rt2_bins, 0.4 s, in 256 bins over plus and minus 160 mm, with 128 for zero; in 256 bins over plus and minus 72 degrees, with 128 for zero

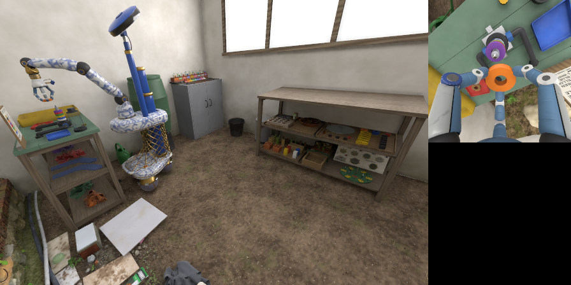R 540 -137 1042, 0 -1 -100, 87 49 -1, 46, tips 0 -29 146, 28 16 146, -26 16 146. Base. Camera 512 1700 1242, -60 -65 -46, -71 70 -7

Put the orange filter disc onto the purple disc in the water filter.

0 111 130 114 128 128 128 200 128 128 128 128 128 128 128 128 128 128 128 128
